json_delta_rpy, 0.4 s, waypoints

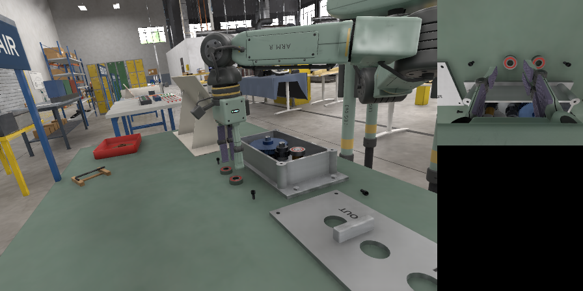R 698 -163 927, -1 0 -100, -37 -93 1, 50. Base. Camera 1070 247 1139, -60 -74 -30, -75 65 -12

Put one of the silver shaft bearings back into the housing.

{"arm": {"position": {"x": 0.0, "y": 0.1, "z": -47.3}, "rotation": {"roll": -0.2, "pitch": -0.4, "yaw": 0.1}}, "base": {"forward": 0.1, "left": -0.1, "turn_left": 0.0}}
